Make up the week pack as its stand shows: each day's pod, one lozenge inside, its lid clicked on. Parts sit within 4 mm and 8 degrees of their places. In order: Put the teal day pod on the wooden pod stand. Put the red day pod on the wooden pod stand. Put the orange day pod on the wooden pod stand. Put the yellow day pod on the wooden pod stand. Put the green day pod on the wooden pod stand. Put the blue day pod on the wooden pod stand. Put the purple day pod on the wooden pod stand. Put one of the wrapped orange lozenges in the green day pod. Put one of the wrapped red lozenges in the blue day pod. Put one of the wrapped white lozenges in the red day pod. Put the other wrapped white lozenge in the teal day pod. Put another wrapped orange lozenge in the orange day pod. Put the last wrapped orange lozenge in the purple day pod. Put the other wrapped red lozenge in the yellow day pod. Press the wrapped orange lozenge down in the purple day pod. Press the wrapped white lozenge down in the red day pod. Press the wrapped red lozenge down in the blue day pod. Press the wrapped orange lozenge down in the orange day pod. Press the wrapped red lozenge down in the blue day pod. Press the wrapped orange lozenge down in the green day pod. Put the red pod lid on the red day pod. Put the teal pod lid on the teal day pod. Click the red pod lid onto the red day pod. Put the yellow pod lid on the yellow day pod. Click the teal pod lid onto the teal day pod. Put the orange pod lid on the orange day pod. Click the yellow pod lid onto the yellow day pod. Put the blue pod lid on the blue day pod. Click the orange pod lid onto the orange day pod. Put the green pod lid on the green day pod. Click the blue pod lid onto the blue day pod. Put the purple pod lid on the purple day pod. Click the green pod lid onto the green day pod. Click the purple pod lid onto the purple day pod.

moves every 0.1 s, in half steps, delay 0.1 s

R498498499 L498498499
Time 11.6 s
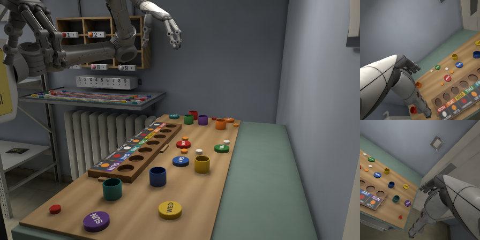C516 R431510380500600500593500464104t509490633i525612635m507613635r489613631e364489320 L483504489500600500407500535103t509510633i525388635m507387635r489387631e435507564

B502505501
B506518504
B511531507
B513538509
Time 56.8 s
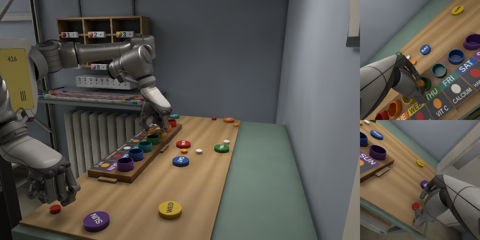C516 R436581368501600500596499472018t516526622i518575623m507547580r489544571e346518318 L478572455476597510411474538008t517467622i518432623m507453574r489456566e460507550

R496510501 L499506502
R496522501t500501500i500499500 L499510504i500502499
R499522502t500504500i500495500 L501508502t500499500i500501500
R499516502 Lt500501500i500499500
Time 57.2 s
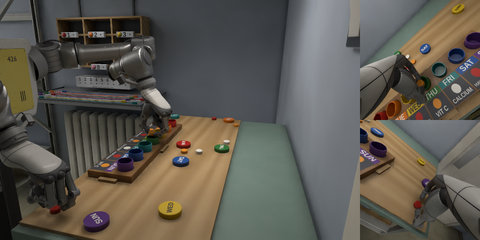C516 R436585368501600500596499472017t516527622i518574623m507547580r489544571e346520318 L478574455476597510411474538008t517467622i518432623m507453574r489456566e460509550

R499510502t501504500i501495500 L499500502
Rt501504500i501495500 Lt500501500i500499500
Rt501504500 Lt500501500i500499500
Rt500504500i500495500 L499498502t500502500i500497500
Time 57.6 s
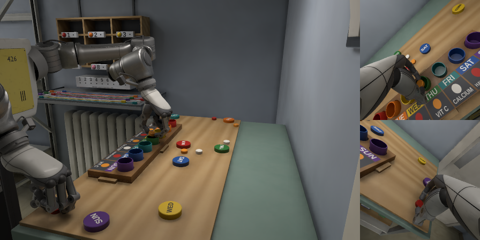C516 R436585368501600500596499472010t517532622i518570624m507547580r489544571e346520318 L478574455476597510411474538010t517468622i518431623m507453574r489456566e460509550

Rt500504500i500495500 L499490502500502500500
Rt500501500i500498499 L501482502
Rt500501500i501497499m500500498r500500498 L511484503499500498500t499504500i499496500m500500502r500500502
Rt500501499m500500497r500500497 L526490505499498496500i499497500m500500504r500501504
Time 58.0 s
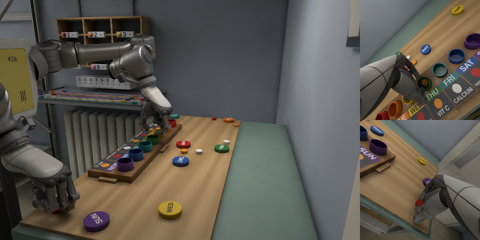C516 R436586368501600500596499472008t517534622i518569623m507547579r489544571e346521318 L479572455477597510411475539014t516470622i518427623m507453574r489456566e460507550

R497490503t500503499i501496499m500500497r500500497 L551494510496496495500m500500505r500501504e499496502
R499474504m500500497r500500497 L573498514495496491500m500500504
R507458517501498502500m500500497r500501497 L589498518497494488500r500500502
R518448532501496504500m500501498 L595498518497494488500
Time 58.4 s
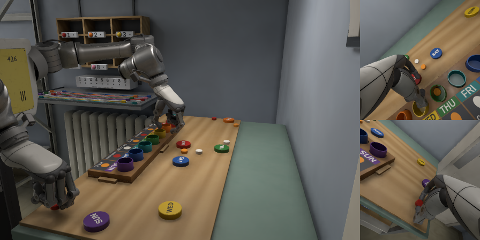C516 R437581370501600500596499472008t517534622i519568623m507547575r489544567e348519318 L494571458482598508409480536018t516473622i517425623m507453579r489457570e460508551

R530448552500494508500 L597498517494494487500m500500501
R542452571501492510500m500500499 L597500519494494487500
R549468581501490512500 L597500519496494487500e503512491
R550484585501488512500 L597500517495494485500e506514484
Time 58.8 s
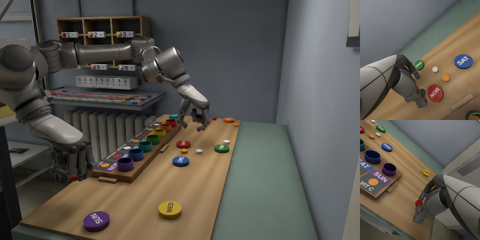C516 R445571384493600501597507478008t517534622i519568623m507547574r489545566e365518323 L516571461490599504406489533018t516473622i517425623m507453580r489456571e460510550

R550494585503488512500 L596502515495494485500e506518479
R551496587503490510500 L592510517494496487500e507522475
R550498585501490510500 L577526515495496489500
R550498585501488510500 L557538510497496490500
